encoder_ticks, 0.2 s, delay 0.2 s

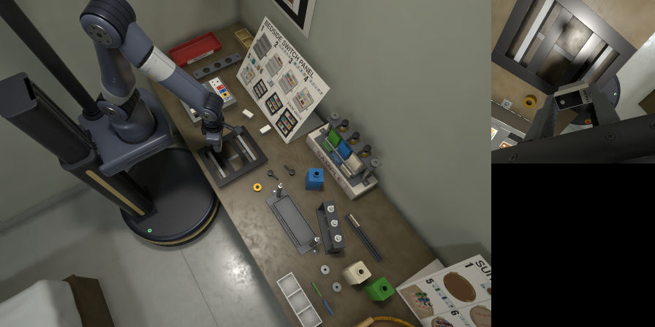R joints 46 25 112 -1 43 -10, 292 -243 146, 0 -1 -100, -58 -81 1, 44. Torso joints 540. Base. Camera 132 -761 1122, 19 37 -91, 86 -51 -3
2572,2337,3320,2039,2533,1938,44,540,0,0,2048

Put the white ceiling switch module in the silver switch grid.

2369,2291,3462,2050,2441,2405,34,540,0,0,2048
